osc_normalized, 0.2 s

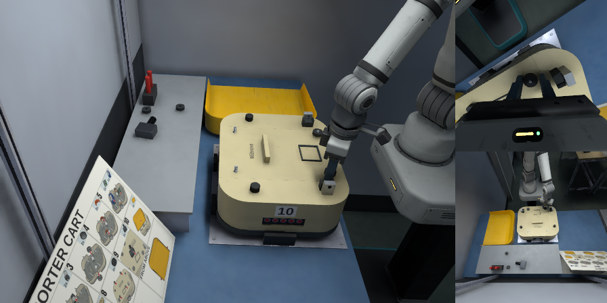R 375 161 157, 1 0 -100, 42 91 0, 35. Base. Camera 664 857 769, -3 -78 -63, -100 -1 6

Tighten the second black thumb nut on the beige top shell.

[0.002, 0.002, 0.001, -0.003, 0.005, 0.657, 0.36, 0.000, 0.000, 0.000]
